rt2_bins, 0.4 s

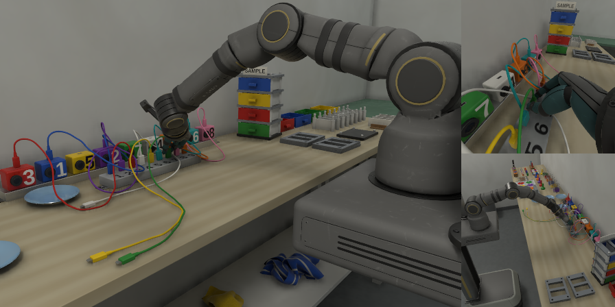R 706 -68 46, 65 -1 -76, -1 -100 0, 3, tips 14 28 105, 14 50 106, 5 37 54. Base. Camera -90 646 326, 61 -75 -26, -77 -63 0

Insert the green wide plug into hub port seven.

0 124 127 135 127 127 128 216 125 101 138 123 157 139 128 128 134 128 128 128
